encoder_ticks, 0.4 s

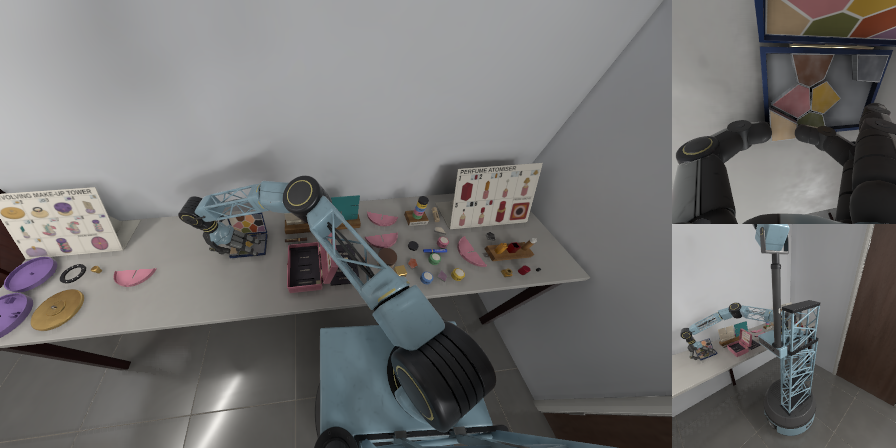R joints -27 83 63 60 109 -80 -9, 594 641 825, 0 -17 -99, 2 -99 17, 28, tips 0 -27 158, 30 110 169, 0 24 160, -30 105 171. Torso joints 559. Base. Camera 16 200 1705, 63 -3 -78, -5 -100 0
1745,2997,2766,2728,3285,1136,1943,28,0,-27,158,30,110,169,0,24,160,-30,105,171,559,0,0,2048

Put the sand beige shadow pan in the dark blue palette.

1743,3004,2764,2724,3283,1140,1942,13,0,-26,157,30,114,166,0,21,158,-30,105,170,559,0,0,2048
